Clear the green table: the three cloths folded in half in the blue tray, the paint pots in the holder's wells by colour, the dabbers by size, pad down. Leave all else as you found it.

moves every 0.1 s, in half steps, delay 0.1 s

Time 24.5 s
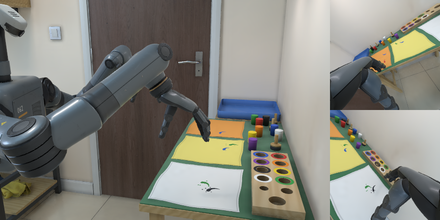C515 R517571453500600500600500504096t517487622i529606624m506607625r482607621e445550380 L482574576501600500400501497096t517513622i529394623m506393625r482393621e396587600

hold
L502500496
R501502498 L504500491m500501500r500501500e497488507
R502504496t500501500i500499500m500499500r500499500 L511502481500502500500t500499500i500501500e500482509
R502506495500502500500 L517504468500504500500
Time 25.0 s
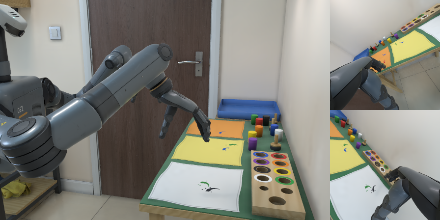C515 R517571453500600500600500504096t517487622i529606624m506607625r482607621e445550380 L483574575501600500400501497096t517513622i529394623m506393625r482393621e396586601

R503508493500504500500t500503501i500498501m500498500r500498500 L524506456500506500500t500497501i500502501m500502500r500501500
R506510492t500503501i500498501m500496500r500497500 L532508444500508500500t500497501i500502501m500504500r500504500
R506512492500504500500t500501501m500498500r500498500 L538510434500510500500t500499501m500502500r500502500
R505514489500504500500t500502501i500498501m500498500r500498500 L542510427500510500500t500499501i500502501m500502500r500502500
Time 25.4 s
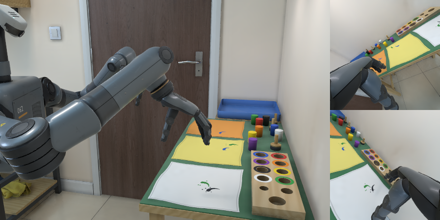C515 R518572451500600500600500502096t517490623i529604624m506605625r482604621e445551380 L488575566500600500400500501096t517510623i529396624m506396625r482396621e401583601

R506516487500504500500t500501500 L543510423498510499500
R508514488500504500500t500501500 L544510421498510499500t500498501
R508514488500504500500t500503501i500499500m500499500r500498500 L545512419498510499500i500501500m500502500r500502500
R508514488500504500500t500502501r500499500 L545512419499510497500t500498501m500501500r500501500
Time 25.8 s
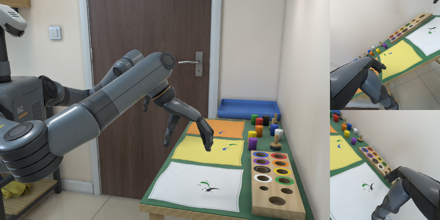C515 R519576449500600500600500498094t517492623i529602625m506603625r482602621e444552379 L498578547500600500400500510094t517508623i529398625m506398624r482398621e413580598

R508516488500504500500t500504501r500498500 L542512420501510498500t500497501r500503500
R506514487500506500500t500507501i500498501m500498500r500497500 L541510422500512500500t500492502i500502501m500501501r500503500
R505514489t500501500i500498500m500497500 L544510421498512499500t500498500i500503500m500503500
R507514490500504500500t500504501i500496501r500497500 L544512421498510499500t500496501i500504501r500503500
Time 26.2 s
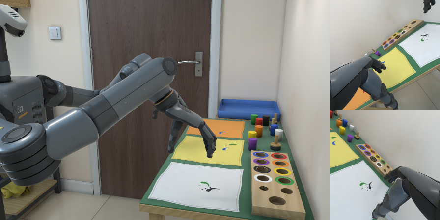C515 R521579446500600500600500495087t517498625i528601625m506601624r483599621e443553378 L507580530500600500402499518088t517503625i528400625m506399625r483401621e426579590

R508516488500504500500t500512501i499491501m500496500 L543512423498510499500t500485502i499510501m500506500
R508516488500504500500t500500499i500501498r500498500 L544512421498510499500t500500499i500502499m500503500r500502500
R507516490500504500500t500497498m500496500r500498500 L544514421499510497500m500502500r500502500
R507520490500504500500t499494498r500498500 L541518422501510498500t500507498i501495499m500501500r500503500
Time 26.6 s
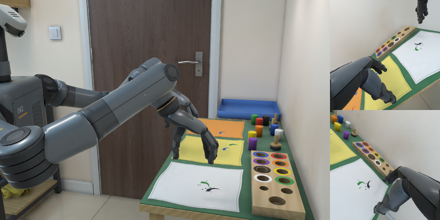C515 R522583444500600500600500492076t517502625i528593627m506597624r483597621e443554377 L517583512499600500403499525075t517497625i528407626m506404625r483403621e438579579

R504528491500504500500t500499499i500500499m500497500r500497500 L542524427500510500500t500492501i500505501m500505500
R503534493501504498500t500506500r500497500 L542532431498508499500t500500499i500503500m500503500r500502500
R505540494501504498500t500514501i499493501m500496500r500497500 L538540438499508497500t500499500i500501500m500501500r500502500
R504544495500504500500t500502500i500499500m500499500r500497500 L535544446499506497500t500488500i500506500m500503500r500503500
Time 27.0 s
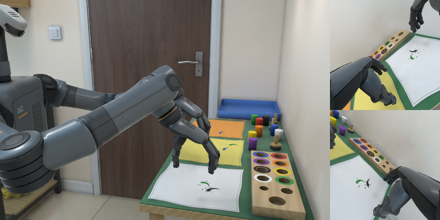C515 R523588442500600500599500489078t517500623i528595625m506594624r483594621e442556376 L525588498499600500405499531072t517496625i528408626m506407625r483406621e446578567

R502544496t500504500i500496500m500497500 L531544455498506499500t500499500i500502500m500501500
R501542498498502499500t500496499i500502499m500499500r500499500 L528544462t500494500i500503500m500503500r500502500
R501538498500502500500t500498500i500501500r500499500 L523538469501504498500t500505499i500499499m500501500
R501534498500502500500i500498500m500499500r500499500 L519532473t500499500i500501500m500502500r500501500
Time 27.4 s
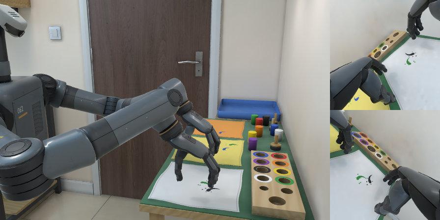C515 R524598441500600500599500487068t517507624i528591625m506591624r483591621e441559376 L532597488499600500406499535067t517493625i527411625m506409625r483409621e450580558

R501526498 L514528478498502499500t500493500i500504500m500503500r500501500
R502518501r500499500 L512522483498502499500t500502499i500499500m500500499
R500514500m500499500 L508516488m500499500
R500510500500502500500 L504510491
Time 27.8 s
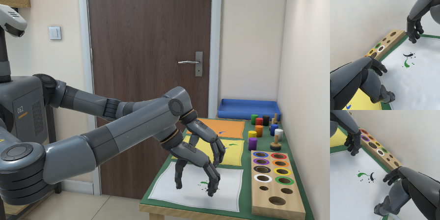C515 R524604441500600500599500486070t517504624i527590625m506591624r484590621e441561376 L536604482500600500407500537064t517492624i527412625m506411624r484410621e451581553

R500506500 L502504496
L502500501
R498500499
L500500500500502500500
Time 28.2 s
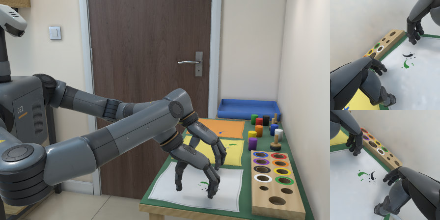C515 R524605441500600500599500485069t517504624i527589625m506590624r484590621e441562376 L536605481500600500407500537070t517496623i527410625m506410625r484410621e451581552

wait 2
R500500500
R500502500 L500502500
R500508500 L500506500
R499512502 L500510500
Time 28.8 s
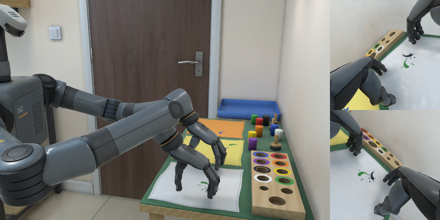C515 R524605441500600500599500485069t517504624i527589625m506590624r484590621e441562376 L536605481500600500408500538070t517496623i527410625m506410625r484410621e451581552

R497512501 L500512500498500499500
R497512501 L498512499
R499512502499500497500 L500510500
R499510502 L501508498501500498500
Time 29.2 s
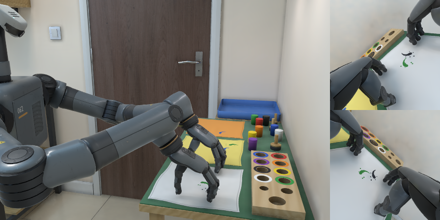C515 R524608441500600500599500485069t517504624i527589625m506590624r484590621e441563376 L536608481500600499408501538070t517496623i527410625m506410625r484410621e450582552

R497508501 L501506498
R498508499 L498506499
R500506500
L500508500
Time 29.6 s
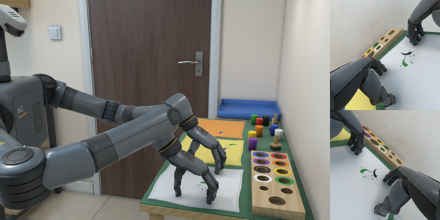C515 R524610441501600500599499485069t517504624i527589625m506590624r484590621e441563375 L537609481502600500408502538069t517496623i527410625m506410624r484410621e450583552

R500506500t500499500
hold
Lt500501501
hold
Lt500499501m500501501r500501500
Rt500503500i500498500m500499500r500495500 Lt500499500r500504500
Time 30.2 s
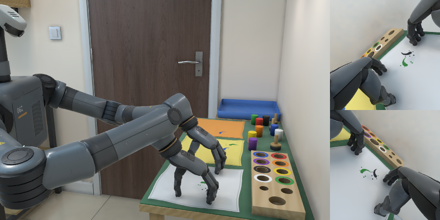C515 R524610441501600500599499485069t517504624i527589625m506590624r484590621e441563376 L537609481502600500408502538069t517496624i527410625m506410625r484410621e450583552

Rt500511500i500494500m500496500r501494500 Lt500491500i500505500m500503500r500505500
Rt501520499i499490500m500494500 L500508500t501480498i499511500m500506499
Rt501521499i499490500m500494500r500497500 Lt501471497i499515500m500509499
Rt501517499i499492500m500494500r500495500 Lt502473496i499513499m500510499r500504500
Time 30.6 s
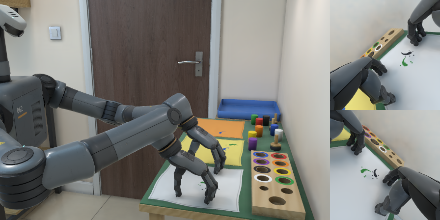C515 R523610441501600500599499486060t516509624i527584625m506587625r484585621e441563376 L536609481502600500408502538062t517492624i527415625m506412625r484414621e450583552

Rt500492500i501506500m500501500r500502500 L503506499t501484497i499511498m500510499r501509500
Rt500488500m500503500 Lt500497500i499510499m500509500r501513500
Rt500486500 Lt499505502i500505500r501512500
Rt500487500 Lt499506502m500504501r501509500
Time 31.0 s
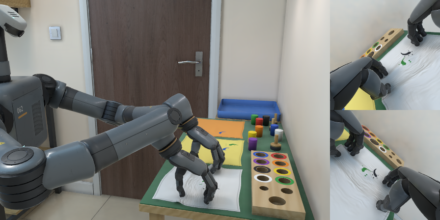C515 R524610441501600500599499485053t517514624i527584625m506584625r484585621e441563376 L537609481502600499408502538025t518467621i526426624m506424623r485423621e450583552

Rt500487499 Li500503500m500504500r501506500
R500500500 L500500500500500500500
Rt500491499 Li500503500r500503500
Rt500498500 Lm500503500
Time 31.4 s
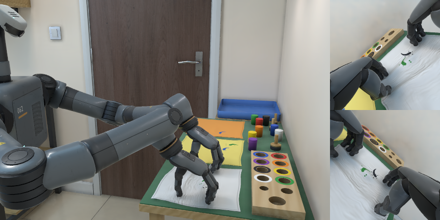C515 R524610441501600500599499485066t517503623i527586625m506586625r484586621e441563376 L537609481502600499408502538027t517472623i526429624m506428624r486433621e450583552

Rt500505501 Li500502500
Rt500507501 Lt500499500i500502500m500502500r500501500
Lt500499500r500501500
Lt500500501
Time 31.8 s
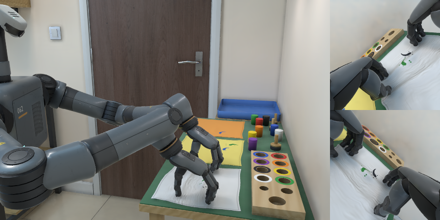C515 R524610441501600500599499485065t517504624i527586625m506586625r484586621e441563376 L537609481502600499408502538026t517472623i526430625m506430624r486435621e450583552

Lt500499500i500502500m500502500r500501500
R500502500t500502500i500498500m500499500r500496500 L500504500t500495499i500505499m500503500r500502500
R500504500t500508500i500495500m500497500r501494500 Lt501491498i499507499m500504500
Rt500504500i500497500r500498500 Lt501489497i499508498m500505499r500502500
Rt500501500i500499500m500499500 Lr500502500
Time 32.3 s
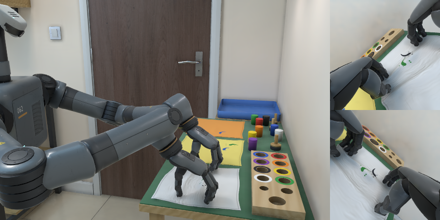C515 R524610441501600500599499485060t517507624i527583625m506584625r484582621e441563376 L537609481502600499408502538015t518466622i525435624m506434624r486437621e450583552

Rt501513499i500493499m500496499r500496500 L500504500t499509502i500497501m500498501r500496500
Rt501526497i499486499m500493499 Lt499510503i500496502m500498501r500497500
Rt503540491i498479496m500488498r500495500
Rt503533491i499481496m500487498r501493500 Lt500502501i500499501m500501501r500501500
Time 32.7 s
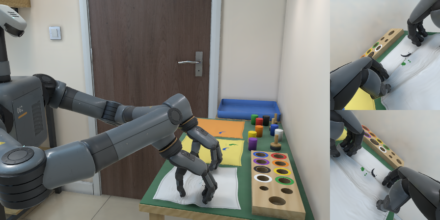C515 R524610441501600500599499485036t517523623i526572624m506578624r485578621e441563376 L537609481502600499408502538016t517468623i525436624m506435624r486435621e450583552

Rt499485502i501509501m500501501r500499500 Lt500497500i500501500m500501500r501506500
Rt498474506r500501500 Lt501490498i500504499m500503499
Rt498475506r500503500 Lt501489497i500506498m500504499
Rt499488502i501507501m500504501 Lt500493498i500504499m500502499r500502500
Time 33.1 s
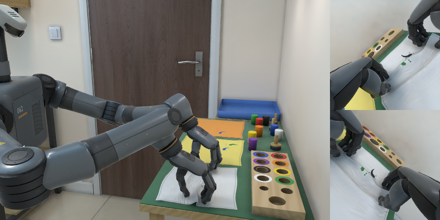C515 R524610441501600500599499485036t517523623i526575624m506576624r485576621e441563376 L537609481502600499408502538010t518464622i525438624m506437624r486440621e450583552

Rt499491501i500501500m500501500 Lt499500500i500502500m500501500r500502500
Rt499491500 Lt499511503i500496501m500497501r500495500
Rt499492500
Rt500499500i500498500m500498500r500498500 Lt500506502i500497501m500500501r500497500
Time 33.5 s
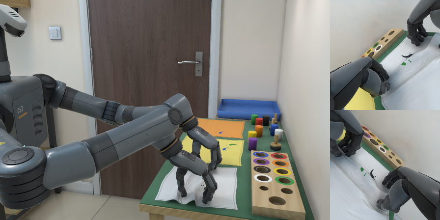C515 R524610441501600500599499485044t517517623i526577624m506577624r485577621e441563376 L537609481502600499408502538010t517464622i525439624m506438624r486439621e450583552

Rt500504500i500499500m500499500r500495500 Lt500505501
Rt501513499i500495500m500497500 Li500499501
Rt500502500i500499500m500499500r500498500 Lt499505501
Rt501511498i500494499m500497499r500497500 Lt499504501
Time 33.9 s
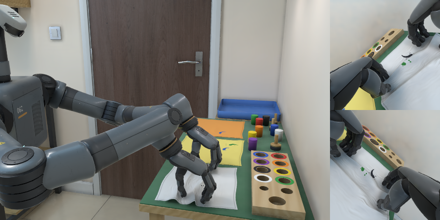C515 R524610441501600500599499485038t517521623i526574624m506575624r485573621e441563376 L537609481502600499408502538014t517467623i525437625m506437625r486437621e450583552

R503504499t500498500i500501500m500500501r500502500 Lt499504501
Rt500500501i500499501m500498501r500499500 Lt500501501i500501500m500502500r500501500
Rt500500501m500500501r500497500 Lt500497499i500503499m500502499r501506500
Rt501509498i500494499m500498499 Lt501491497i499506498m500503498r501507500
Rt501518496i499490498m500494498r500495500 Lt501489497i499507498m500503499
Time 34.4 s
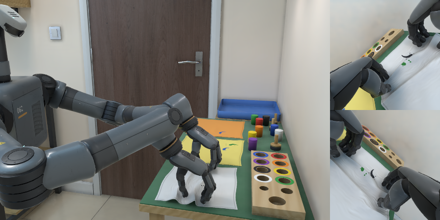C515 R524610441501600500599499485034t517522624i526573625m506573625r485572621e441563376 L537608481502600499408502538012t517467623i525438625m506439625r486439621e450583552

Rt501518496i499490498 Lt501489497i499506498m500503499
Rt501517495i499491498m500494499r500497500 Lt501487495i499509497m500504499
Rt501508498m500496500r500497500 Lt501487495i499509497m500505499
Rt501506498i500494498m500495499r500496500 Lt502484493i499511496m500506498
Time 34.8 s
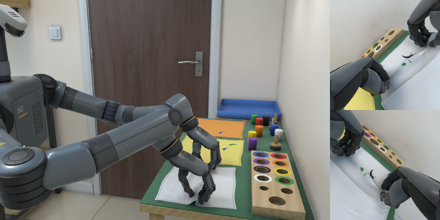C515 R524610441501600500599499485008t518540619i525563623m506568623r486567621e441563376 L537609481502600499408502538000t518459621i524443623m506441624r487445621e450583552

Rt500502501i500497500m500496500r500496500 Lr500501500
Rt501508497i499493499m500494499r500497500 Lt503480491i499514495m500508497r500502500
Rt501508497r500497500
Rt502516493i499488496m500493498r500497500 Lt504472485i498519492m500510496
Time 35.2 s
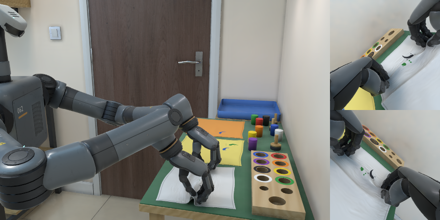C515 R524610441501600500599499485000t518544619i525559623m506563623r486562621e441563376 L537609481502600499408502538000t517458621i524443624m506442624r487446621e450583552

Rt502515493r500497500 Lt505470483i498521490m500511495r500501500
Rt503523488i499483493m500491497r500497500 Lt505469482i498522490m500512495r500501500
Rt503524487i499482493m500490497
Rt504525486i498481492r500498500 Lt505469482r500501500
